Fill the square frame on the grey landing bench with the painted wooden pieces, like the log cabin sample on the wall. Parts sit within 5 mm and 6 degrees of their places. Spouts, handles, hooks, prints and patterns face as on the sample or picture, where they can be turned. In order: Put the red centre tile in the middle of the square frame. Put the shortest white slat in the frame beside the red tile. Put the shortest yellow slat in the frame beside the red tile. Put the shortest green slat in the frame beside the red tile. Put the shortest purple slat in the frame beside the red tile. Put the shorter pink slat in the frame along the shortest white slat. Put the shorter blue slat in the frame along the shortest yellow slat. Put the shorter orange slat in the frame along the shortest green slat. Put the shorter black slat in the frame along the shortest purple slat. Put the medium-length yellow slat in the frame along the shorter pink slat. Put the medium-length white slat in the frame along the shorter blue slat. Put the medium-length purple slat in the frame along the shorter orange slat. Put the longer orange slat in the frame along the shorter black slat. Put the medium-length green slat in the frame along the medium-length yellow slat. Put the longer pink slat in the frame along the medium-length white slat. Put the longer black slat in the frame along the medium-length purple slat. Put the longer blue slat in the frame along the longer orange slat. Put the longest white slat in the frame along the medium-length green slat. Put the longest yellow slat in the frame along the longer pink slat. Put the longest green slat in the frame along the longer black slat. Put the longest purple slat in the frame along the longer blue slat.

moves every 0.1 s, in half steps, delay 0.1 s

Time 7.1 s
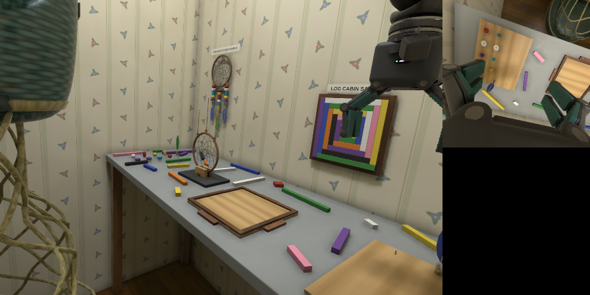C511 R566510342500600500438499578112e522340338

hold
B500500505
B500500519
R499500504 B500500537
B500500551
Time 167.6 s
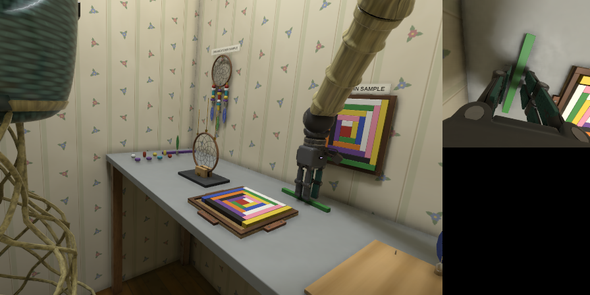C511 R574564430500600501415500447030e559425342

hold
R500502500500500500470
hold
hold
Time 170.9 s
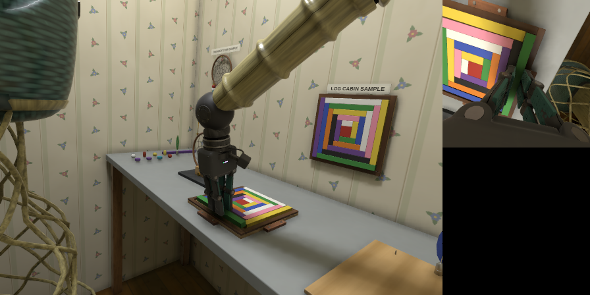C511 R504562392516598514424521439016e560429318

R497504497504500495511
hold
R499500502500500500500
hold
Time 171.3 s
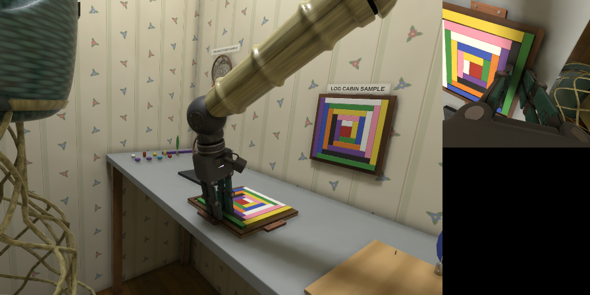C511 R504562391520597517425526440027e560431317

R500498500
R501488498
R500472500497500503500
R497452500491500511500
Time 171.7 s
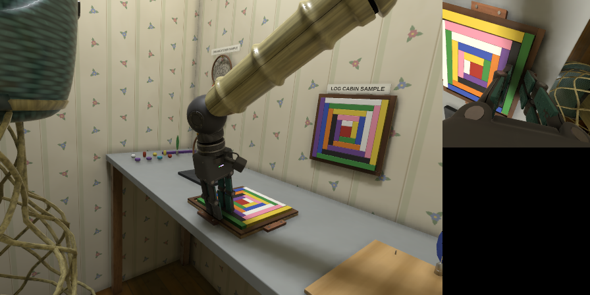C511 R504561391520597517424526440027e560428316

R497444500486500517500
R497460500487500515500e496444505
R499480502491500511500
R500494500495500506500
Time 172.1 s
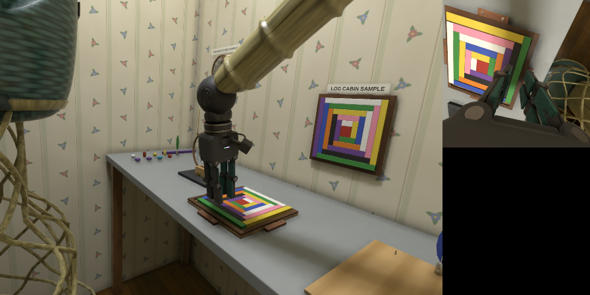C511 R504552391510599509422513438027e559417317

hold
hold
hold
B500500507
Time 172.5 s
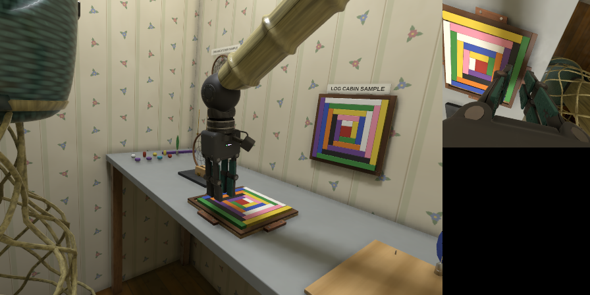C511 R504551391508599507422511438027e559416317

B500500520
B500500535
R499500504 B500500548
B500500559
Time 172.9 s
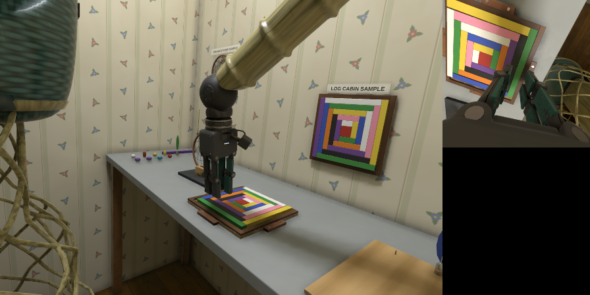C511 R501551400508599508427511433027e562416335

R497500503 B500500566
B500500571
B500500574
B500500573
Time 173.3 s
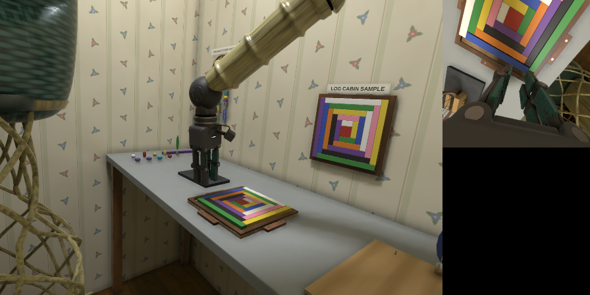C511 R490551423506599509442511419027e562416373

B500500567
B500500559
B500500550
B500500538
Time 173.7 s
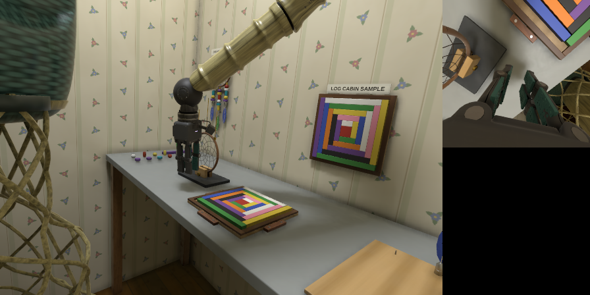C511 R476551441504599510457511410027e558416399

B500500523
R501498497 B500500509
R502498495
hold
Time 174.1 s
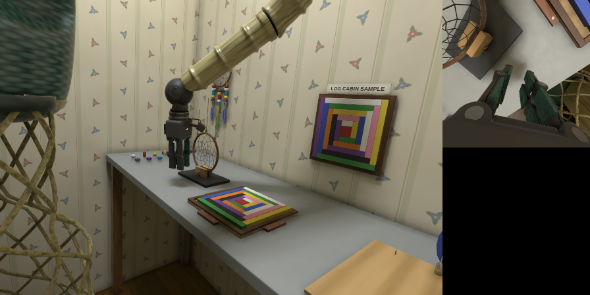C511 R469551448504599510464511407027e554416413

hold
hold
R485494512500500500503
R472488529500496500500
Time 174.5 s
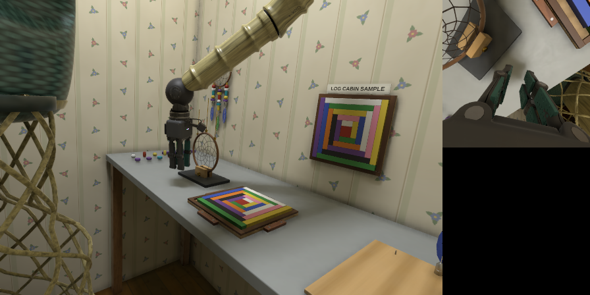C511 R469551448504599510464511407027e554416414

R457480559499486498500
R446472589499476496500e439464587
R449466609499468496500
R462464617499464496500
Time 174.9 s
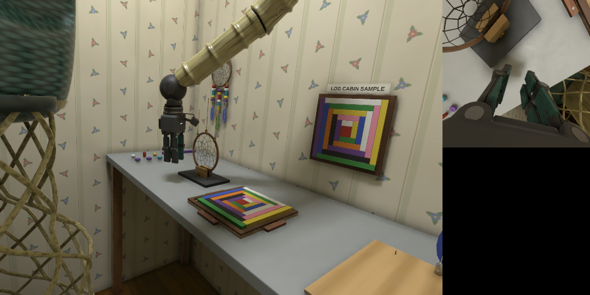C511 R459546463504599510476511403030e541408430

R475462623499460496500e431444564
R484464626499456496500e441456550
R495468627499456496500e449470541
R500472629499454496500e456480537
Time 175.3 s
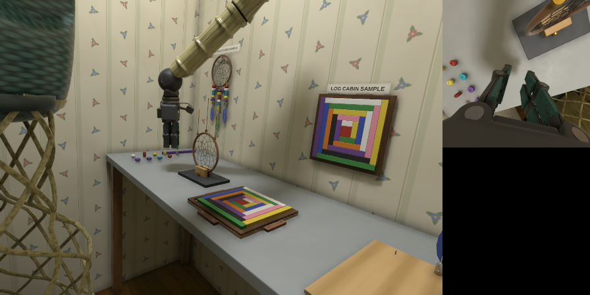C511 R455538489504599510507509401030e528398442

R505474630499454496500e464494531
R509476630501456496500e470508529
R514482626501460496500e473524531
R515486628499462498500e473532533
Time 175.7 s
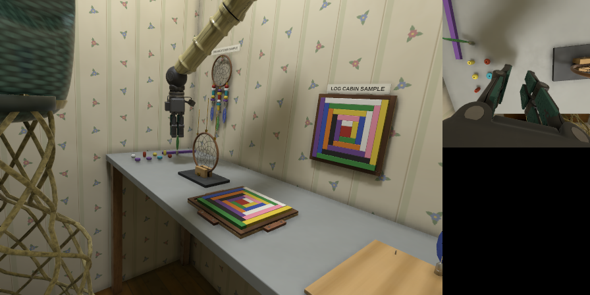C511 R456533517503600509539507408030e520399449

R517494628496470499500e471550538
R515502628492478501500e464562542
R508514628491488503500e450576551
R501526626491496503500e435586556
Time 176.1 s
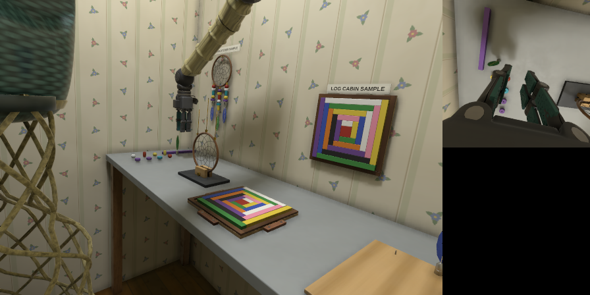C511 R459532545501600504557503418030e512412459

R492548617494500502500
R481570604498500501500
R474592577
R473602550e429598527
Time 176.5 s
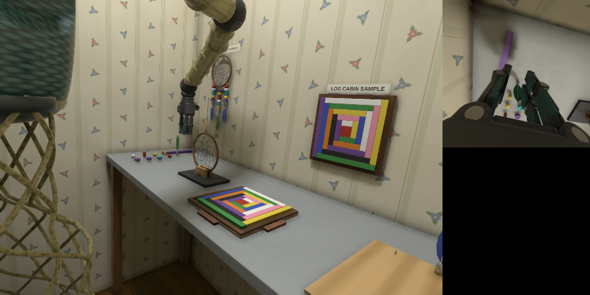C511 R456543569498600498557500418030e493434471

R483584523
R493558509
R500528500
R499510496
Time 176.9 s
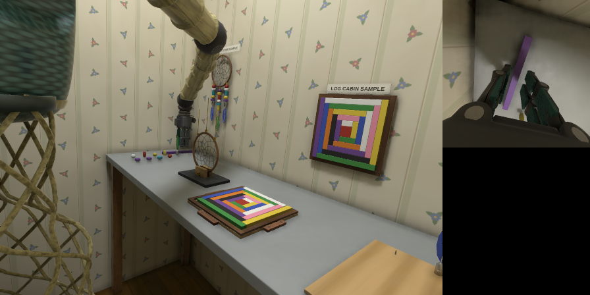C511 R453558574499600499557500418030e486444473

hold
hold
R502508499
R504516499
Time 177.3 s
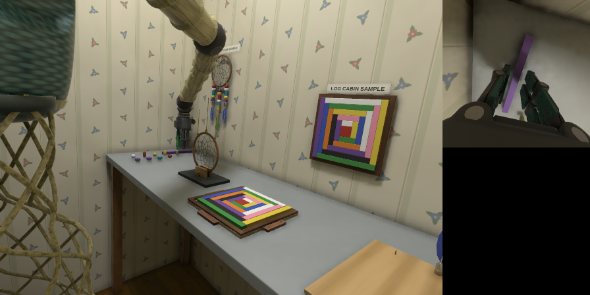C511 R453559574499600499557500418030e486445473

R502520499
R500520500
R499516498
R499512498
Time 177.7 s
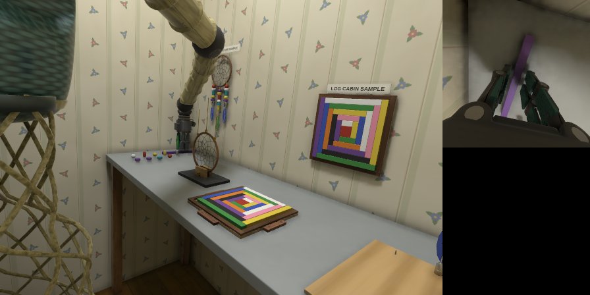C511 R453564574499600499557500418030e485448473

hold
R500502500500500500470
hold
hold
